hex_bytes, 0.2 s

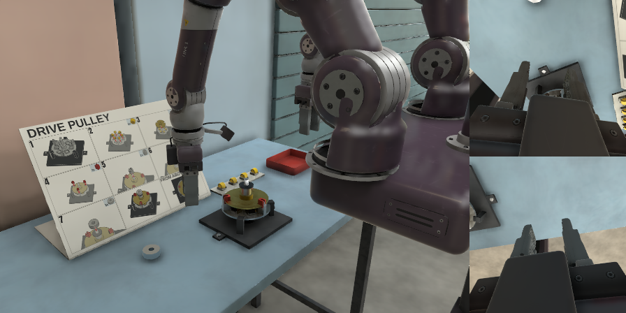R 209 307 1008, 0 100 1, 68 -1 74, 40. L -98 381 749, 0 100 0, -20 0 98, 50. Base. Camera 1344, 0 36 93, 100 0 0

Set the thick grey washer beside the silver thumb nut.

8008008008008008009305CD90D75380F80ABE1774800800800
